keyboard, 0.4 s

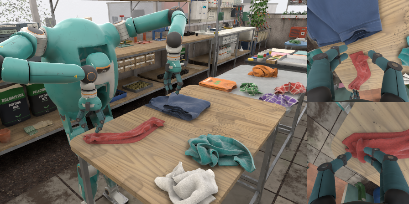R -265 463 807, -5 100 -1, 100 5 3, 29, tips 0 -24 145, 12 22 147, -12 22 147. L 92 365 1010, 0 100 0, 52 0 -85, 49, tips 0 34 146, 12 -33 147, -12 -32 147. Base. Camera 1317, 0 39 92, 100 1 0

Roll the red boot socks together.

R> a2 f7 s1 l5 z12 thumb 0 -5 1 index 0 4 0 middle 0 3 0
